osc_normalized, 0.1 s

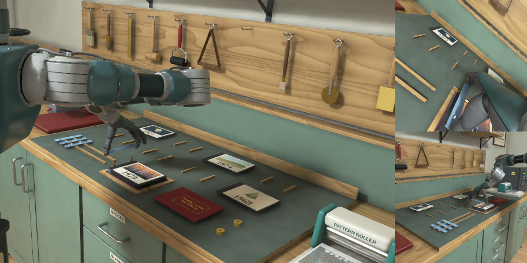R 502 -162 97, 6 2 -100, 84 -54 4, 96, tips 16 -15 121, 24 127 113, 4 111 126, -15 127 113, -28 76 109. Base. Camera -817 -535 612, 95 8 -31, 11 -99 6

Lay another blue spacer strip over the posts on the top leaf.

[-0.015, -0.016, -0.010, 0.000, 0.000, 0.000, -1.00, 0.000, 0.000, 0.000, 0.000, 0.000, 0.000, 0.000, 0.000, 0.000, 0.000, 0.000, 0.000, 0.000, 0.000, 0.000, 0.000, 0.000, 0.000]
